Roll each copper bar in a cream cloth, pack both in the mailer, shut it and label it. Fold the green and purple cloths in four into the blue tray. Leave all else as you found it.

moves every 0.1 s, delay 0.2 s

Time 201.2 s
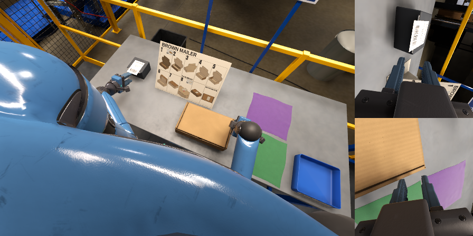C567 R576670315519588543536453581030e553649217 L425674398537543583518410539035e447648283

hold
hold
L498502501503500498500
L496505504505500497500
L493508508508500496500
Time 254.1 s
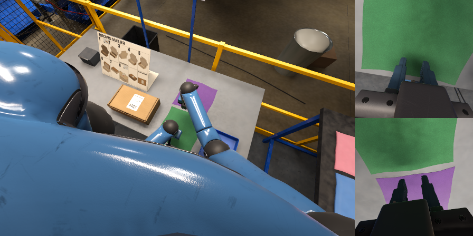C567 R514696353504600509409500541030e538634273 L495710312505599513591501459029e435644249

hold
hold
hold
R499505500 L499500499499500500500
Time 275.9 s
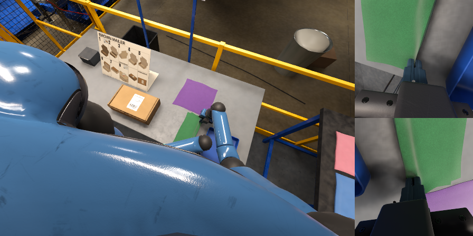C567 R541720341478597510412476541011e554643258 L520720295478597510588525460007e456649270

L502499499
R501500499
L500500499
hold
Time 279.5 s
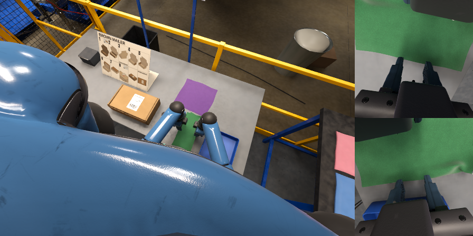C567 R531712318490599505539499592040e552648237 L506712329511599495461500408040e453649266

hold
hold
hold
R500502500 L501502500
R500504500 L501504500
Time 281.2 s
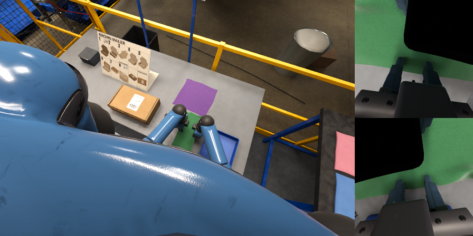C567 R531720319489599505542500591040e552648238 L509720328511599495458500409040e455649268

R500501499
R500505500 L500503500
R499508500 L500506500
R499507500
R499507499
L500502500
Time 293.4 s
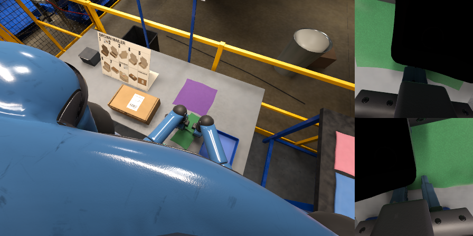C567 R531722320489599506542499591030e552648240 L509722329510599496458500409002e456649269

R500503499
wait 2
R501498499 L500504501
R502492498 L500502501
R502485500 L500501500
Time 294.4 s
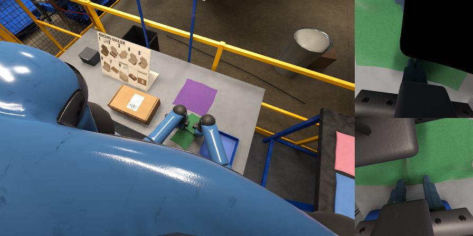C567 R532716318490599506541499591036e552648237 L509721328510599495458500409002e455649268

R512492495500483498500
R512493496500483498500 L502500500
R511495497501483498500 L502500500
R509497497501483498500 L502500500500501500500
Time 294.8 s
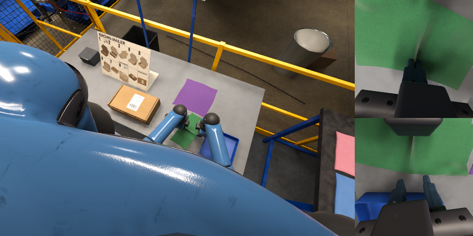C567 R536711317491599504520498598036e553649235 L510721328510599495457500410002e456649269

R507498498501484499500 L502500500
R505499499501484499500 L502500500
R503500500501483499500 L502500500500501500500
R502500500501483499500 L502500500
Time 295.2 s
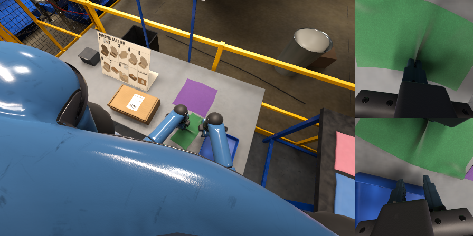C567 R540709316492600503494496600036e553649234 L510721328510599495456500410002e456649269

R502500500502483499500 L502500500500501500500
R502500500502483500500 L502500500
R502500500502484500500 L502500499500501500500
R501500501502484499500 L503500499
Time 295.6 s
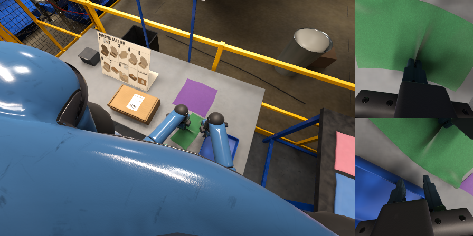C567 R541709316492600503468494595036e554649234 L511721328510599495455500411002e456649270

R501500501501483499500 L503500500500501500500
R502500501501483500500 L502500500
R502500500502483500500 L502500500500501500500
R501500500502483499500 L503500500
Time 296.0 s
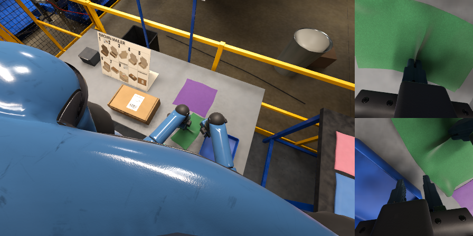C567 R542709316492600504445493583036e554649234 L513721328510599495454500411002e457649270

R501500500501484499500 L503500500500501500500
R501500501501484500500 L503500500
R501500501502483500500 L503500500500501499500
R500500501502485500500 L503500500
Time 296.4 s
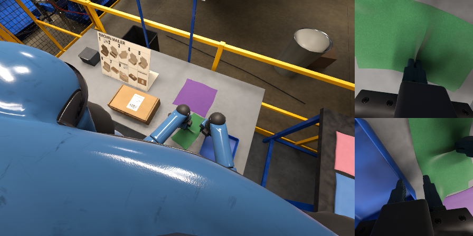C567 R542709316492600504425491566036e554649234 L514721328510599495453500412002e457649271

R500500500501487500500 L503500499500501500500
R500500500501491499500
R500500500501494499500
hold
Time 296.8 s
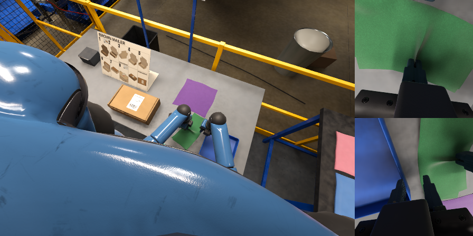C567 R543709316491600504412490547036e554649234 L515721328510599495452500412002e458649271

hold
L501500500
L501502500
L500503500
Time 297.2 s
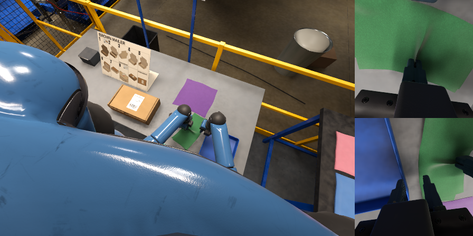C567 R543709317492600504410491542036e554649234 L515721328510599495452500412002e458649271

hold
L500502500500501500515
L500502500500501500507
hold
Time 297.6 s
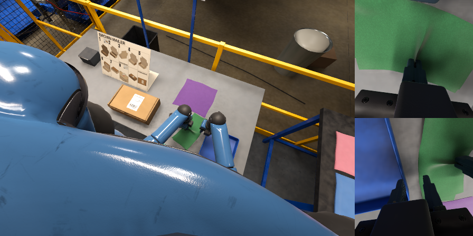C567 R543709317492600504410491542036e554649235 L515722328510599495452500413002e458649272

hold
L499501500500500500497
hold
L500501499500499500506
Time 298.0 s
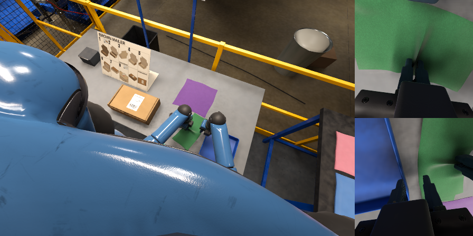C567 R543709317492600504410491542036e554649234 L515722328510599495451500413003e458649272

hold
hold
hold
hold
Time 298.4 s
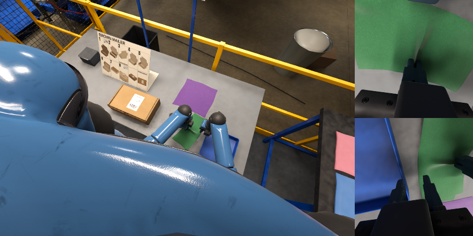C567 R543709317492600504410491542036e554649234 L515722328510599495452501413003e458649272

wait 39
L499501500499500500508
hold
hold
hold
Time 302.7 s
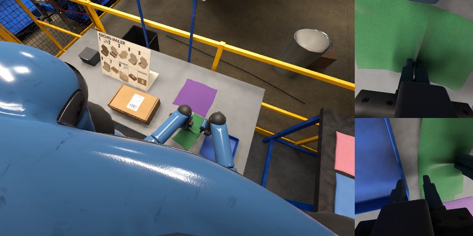C567 R543709317492600504410491542036e554649234 L515722328510599495452500413008e458649272

hold
hold
L500501500500500500508
hold
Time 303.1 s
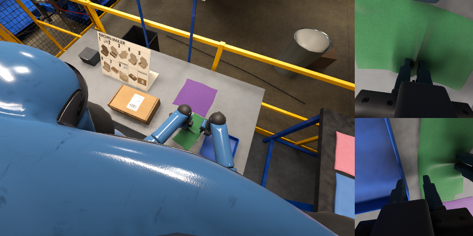C567 R543709317492600504410491542036e554649234 L515722328510599494452500413016e458649272

L500502499500500500508
L500503499
L500503499500500500509
hold
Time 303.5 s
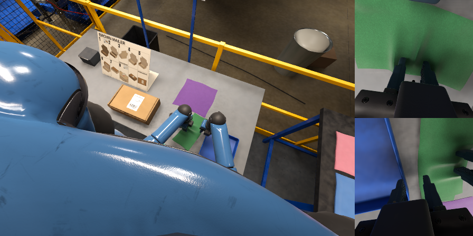C567 R543709317492600504410491542036e554649234 L516722328510599495452500413031e458649272

L499503499500500500506
L499504499
hold
hold
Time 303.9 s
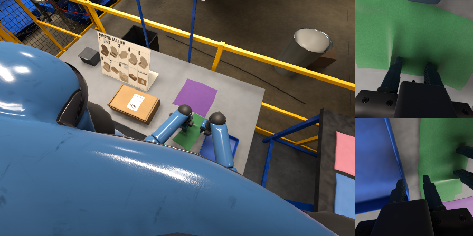C567 R543709317492600504410491542036e554649235 L516722329510599495451500413044e458649272

L499503499
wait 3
L499497499
L499493498500500500495
L498490495500501500500
L497489491501503501486
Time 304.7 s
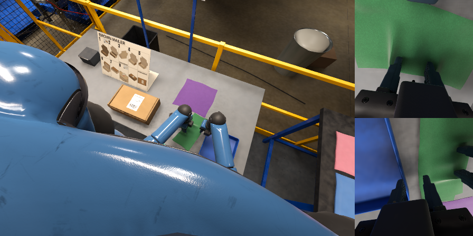C567 R543709317492600504410491542036e554649234 L515720328510599495451500413046e458649272

L496492485502504503500
L496496479502505504480
L496498477502505504500
L496500477501504503494
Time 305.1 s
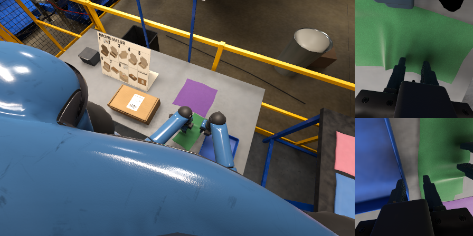C567 R543709317492600504410491542036e554649234 L514717323506600497447501415026e455649268

L496502478501503502500
L496503480501503502500
L496506485501502502500
L498508491
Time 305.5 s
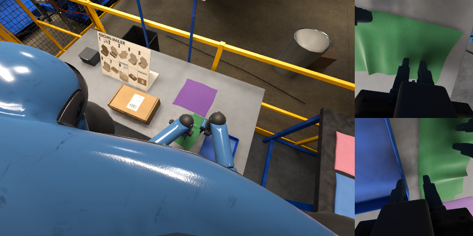C567 R543709317492600504410491542036e554649234 L512717313502600499442500418020e450649264

L499509494
L500508497500500500503
hold
hold
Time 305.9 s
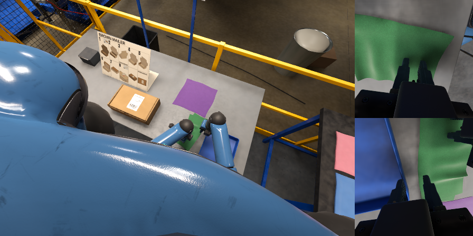C567 R543709317492600504410491542036e554649234 L511721309500600500441500419020e447649263

hold
L500500500500500500495
hold
hold
hold
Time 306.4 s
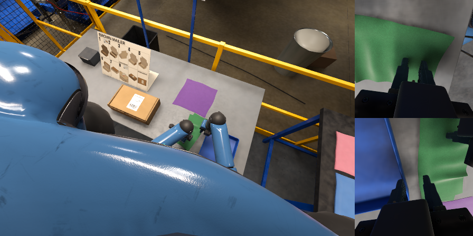C567 R543709317492600504410491542036e554649234 L511721309500600500441500419023e447649263

L500502500
L500504500
hold
hold
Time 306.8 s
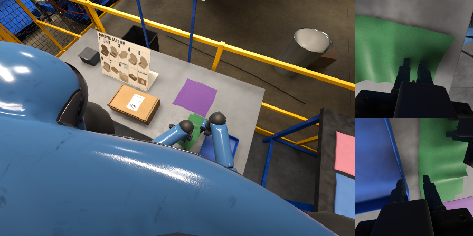C567 R543709317492600504410491542036e554649234 L511722309500600500441500419018e447649263

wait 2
L499501498
L498502497500499500500
L497502495500498500500
L496502492500497500500
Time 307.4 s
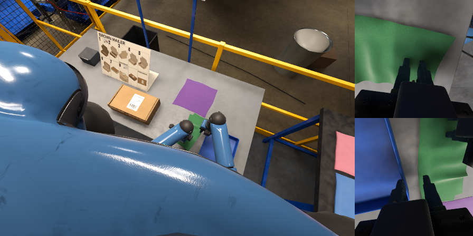C567 R543709317492600504410491542036e554649234 L511722309500600500441500419018e447649263

L496502491499497500500
L496502490499497500500
L495502490500496500500
L495502490500496500500
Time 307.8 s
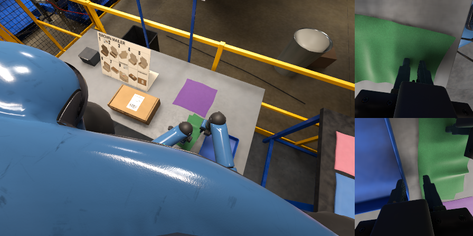C567 R543709317492600504410491542036e554649234 L510722306500600500444500417018e445648262

L496502490500496500500
L496502490500496500500
L495501490499497500500
L495502491499497500500
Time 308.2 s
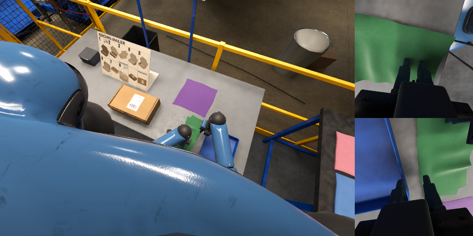C567 R543709317492600504410491542036e554649234 L509722303501600500449500414017e442648261

L496502491500496500500
L495502490500496500500
L496502491500497500500
L496502492500497500500
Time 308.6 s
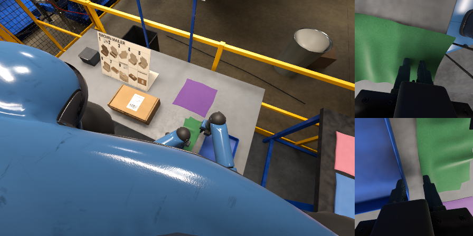C567 R543709317492600504410491542036e554649234 L507722299501600500454500411017e439647260

L497502493
L497502495499498500500
hold
hold
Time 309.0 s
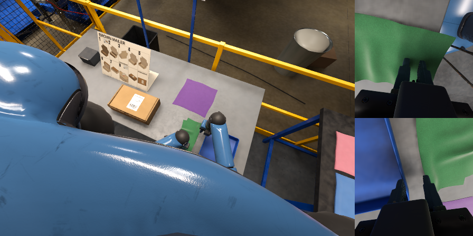C567 R543709317492600504410491542036e554649234 L506722296501600500457501410017e436646259

hold
R500497500 L499497499
R500495500500500500505 L499492499500500500503
R500494500500503500500 L500488500502500499500
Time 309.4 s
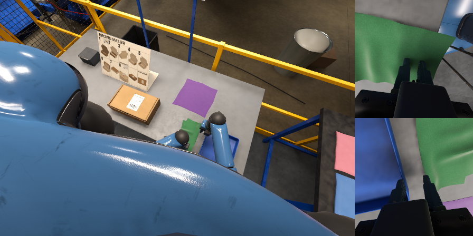C567 R543709317492600504410491542036e554649234 L506722295501600500459500409018e436646259

R500493500500507500504 L500486500504500498507
R500494500500511500500 L499486500506501497500
R500496499500513500500 L498488501507501496511
R501496499500513500500 L498490500507500495500
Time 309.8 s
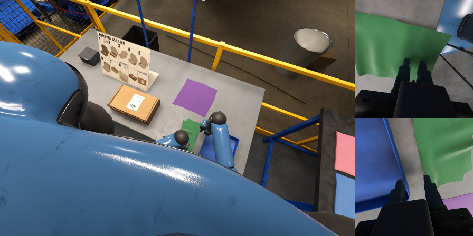C567 R543707317492600505412490547041e554649234 L506717295503600503459503409019e434646258

R501497499500513500504 L497491499507500495503
R500498498500512500500 L496494499506501495500
R500498498500510500500 L496496499505501496500
R501499499500508500500 L497497500504500497500
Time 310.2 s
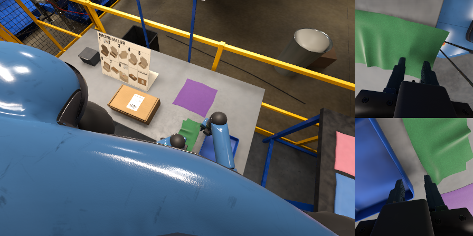C567 R543705316493600506423490563040e554649233 L505713295509599513459516410033e426643257

R501500499500505500500 L498499500503500498500
L499500500
R500500500 L499500500500500500504
L500500500500500500500
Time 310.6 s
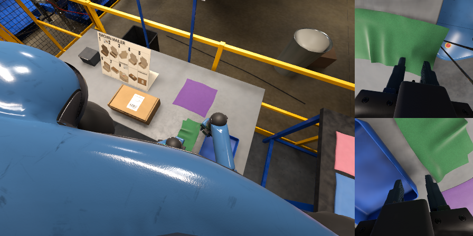C567 R543705316494600507432490572044e554649232 L503711295514597519459524412033e421641257

hold
hold
L500500499500500500497
hold
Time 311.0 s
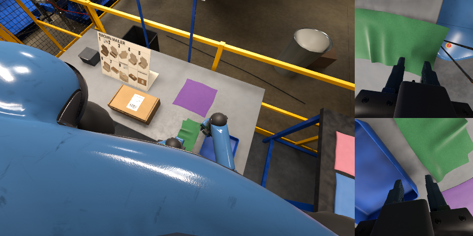C567 R543705316494600507432490572044e554649232 L503711295514597520459524412037e421641257

hold
hold
L500499501
L500499502 B499500500
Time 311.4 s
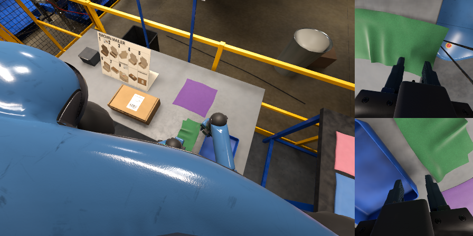C567 R543705316494600507432490572044e554649232 L503711295514597520459524412034e420641257

L501500502 B497500500
L501500503 B496499500
L501500505 B495499500
L502500506 B494499500
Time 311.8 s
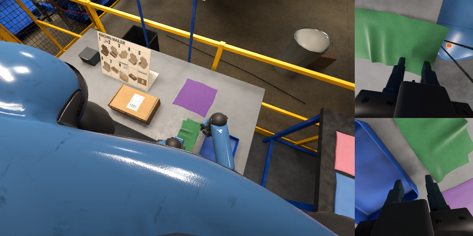C567 R543705315494600507432490572044e554649231 L503711295514597519459524412034e421641256

L502499507 B492499500
L502499508 B491498500
L502500509 B491498499
L503500509 B490499499
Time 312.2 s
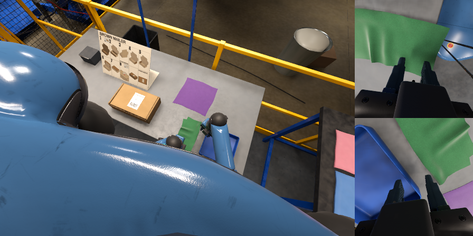C567 R543705316494600507432490572044e554649232 L504711298514597520459524412034e423642255

L503500511 B488499500
L503500512 B487498500
L503499513 B487498500
L504499513 B486498500
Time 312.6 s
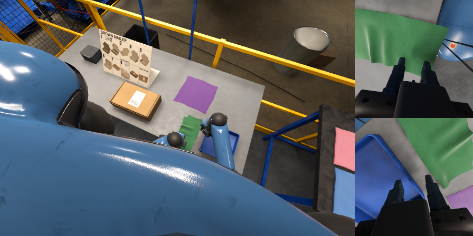C567 R543705315494600507432490572044e554649232 L505712302514597519459524412034e427643254

L504500514 B485497500
L504500514 B485497499
L504499514 B485498499
L504499515 B484498500
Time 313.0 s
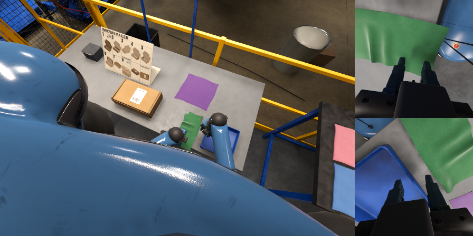C567 R543705316494600507432490572044e554649232 L507712308514597519459524412034e432644253

L503500516 B484497500
L504500516 B484497500
L505500515500499500500 B484498500
L505500516 B483498499
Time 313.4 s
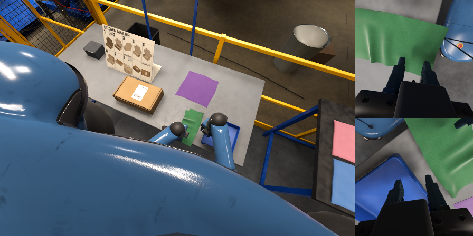C567 R543705316494600507432490572044e554649232 L509711315514597519459524412034e438646255

L504499516 B484497499
L503499515 B484497500
L503500514 B484498500
L504500514 B485498500
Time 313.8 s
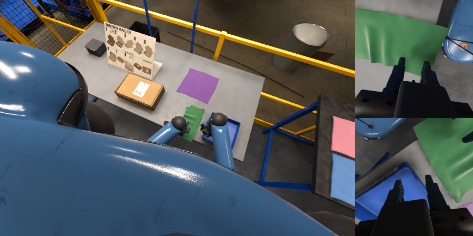C567 R543705316494600507432490572044e554649232 L511711322514597519459524412034e443647258

L504500514 B486498500
L504499514 B486498500
L503500513 B487498499
L503500511 B488498499
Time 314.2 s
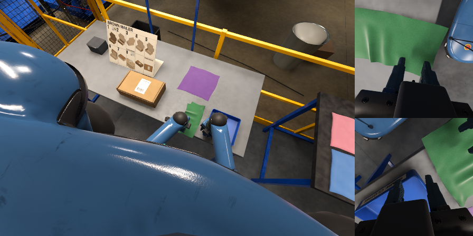C567 R543705316494600507432490572044e554649232 L512711329514597519459524412034e448648261

L503499510 B489498500
L503499510 B489498500
L502500509 B490498500
L502500508 B492499500
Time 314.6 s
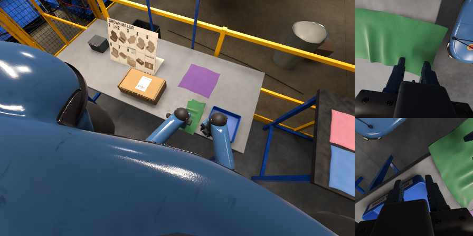C567 R543705316494600507432490572044e554649232 L514711334514597519459524412034e451649264

L502500507 B493499500
L501500506 B494499500
L501500505 B495499500
L501500503 B497500500
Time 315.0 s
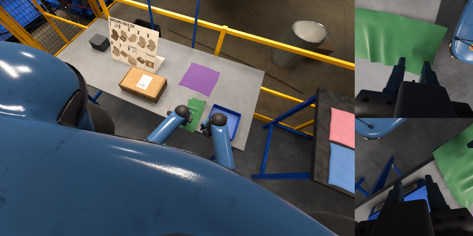C567 R543705316494600507432490572044e554649232 L514711338514597519459524412034e453649267

L501500502
B499500500
hold
hold
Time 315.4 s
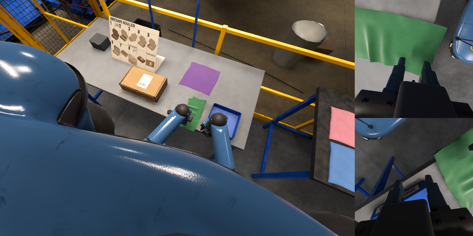C567 R543705316494600507432490572044e554649232 L515711339514597520459524412034e454649268

hold
R499500499502503501500 L497499498501500499504
R498500499503506501505 L494499496502500499503
R496499498505510502500 L491499494503500498500
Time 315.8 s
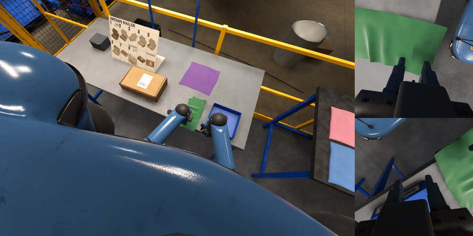C567 R543705316494599508432490573044e554649232 L515711339514597520460524412034e454649267

R494499498507514503503 L489499493504501497505
R493500498508515503500 L489499493505501497500
R493500500508515503500 L490499494505500497505
R494501501508515503500 L491499495505500496500
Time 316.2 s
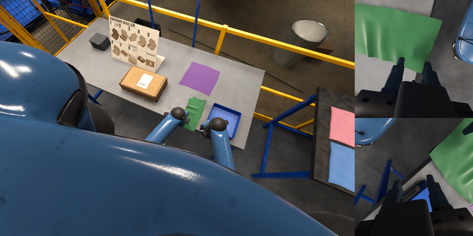C567 R541705315492598517446481582049e554649226 L511711337518595524460530413037e450649262

R494501502508514503500 L491499496505501496500
R494502502507514503500 L492499497505501497500
R494502502507515503503 L493499497505500497504
R493501503508515503500 L494499497505500497500
